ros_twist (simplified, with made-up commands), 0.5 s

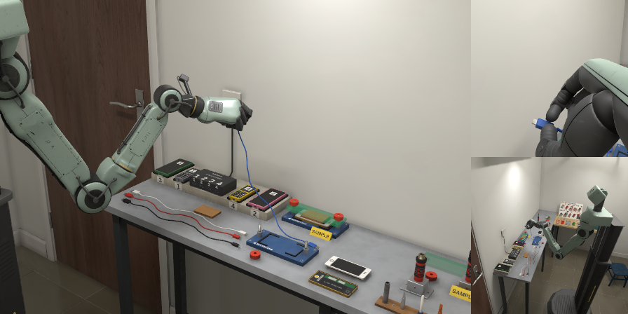R 603 -407 1133, 73 -10 -68, 9 -97 24, 0, tips 22 41 129, 25 67 131, 8 54 76, -14 52 67. Base. Camera -976 -1083 1728, 85 37 -38, 40 -92 0

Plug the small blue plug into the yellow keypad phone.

twist: {linear: {x: 0.018, y: 0.032, z: 0.249}, angular: {x: 0.06, y: -0.15, z: -0.13}}
gripper: {position: 0.000}
thumb: {thumb_x: 0.000, thumb_y: 0.000, thumb_z: 0.000}
index: {index_x: 0.000, index_y: 0.000, index_z: 0.000}
middle: {middle_x: 0.000, middle_y: 0.000, middle_z: 0.000}
ring: {ring_x: 0.000, ring_y: 0.000, ring_z: 0.000}
cmd_vel: {linear: {x: 0.000, y: 0.000}, angular: {z: 0.000}}
